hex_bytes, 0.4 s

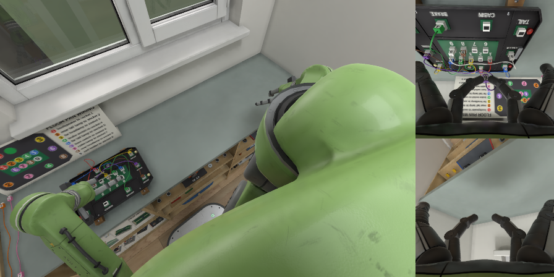R 322 582 539, -7 87 49, -99 0 -14, 126, tips 18 -98 131, 18 104 128, -18 21 146, -18 -22 147. L -419 611 132, -28 88 38, -81 -1 -58, 126, tips 18 98 131, 18 -104 128, -18 -8 145, -18 14 146. Base. Camera 729, 0 87 49, 100 0 0

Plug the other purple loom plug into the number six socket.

80080080080080080000080080080080080080080080080080080080089F7EC9246AE85D82E000800800800800800800800800800800800800800800800
